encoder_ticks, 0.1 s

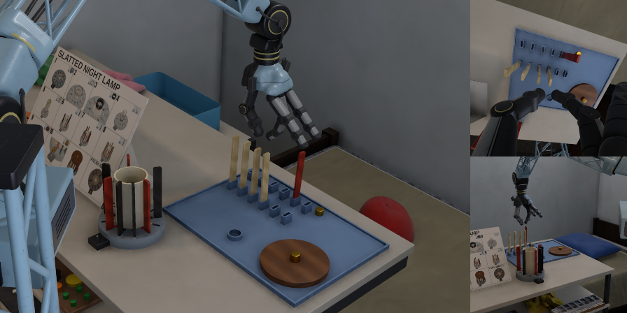R joints 9 64 -39 75 39 55 70, 746 -429 228, -5 -5 -100, -55 -83 7, 10, tips 0 -19 176, 30 122 159, 0 15 178, -30 124 157. Torso joints 730. Base. Camera -799 -397 1053, 86 2 -51, 5 -100 5
2148,2780,1600,2899,2486,2678,2842,10,0,-19,176,30,122,159,0,15,178,-30,124,157,730,0,0,2048

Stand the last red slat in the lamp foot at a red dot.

2211,2836,1591,2782,2498,2731,2919,10,0,-19,176,30,126,156,0,15,178,-30,124,158,730,0,0,2048
